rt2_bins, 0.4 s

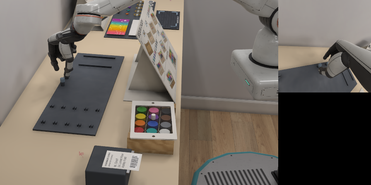R 866 -48 77, 3 -4 -100, 60 -80 5, 24, tips 22 35 177, 22 98 178, 9 62 105, -14 57 94, -31 55 84. Base. Camera 801 1549 859, -13 -86 -49, -99 13 2

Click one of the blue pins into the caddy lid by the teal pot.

0 127 127 109 130 128 128 211 128 128 128 128 128 128 128 128 128 128 128 128 128 128 128 128 128 128
